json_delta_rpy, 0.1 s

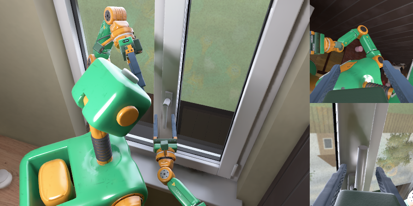R 320 169 1249, 38 89 26, -92 40 -1, 55. L 206 110 1477, 5 -76 -65, -21 -64 74, 80. Camera 16 -408 1885, 31 69 -65, 91 -40 1

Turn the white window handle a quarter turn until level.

{"right": {"position": {"x": 0.3, "y": 0.1, "z": -0.6}, "grip": 0.26}, "left": {"position": {"x": 0.2, "y": -0.2, "z": 0.0}}}
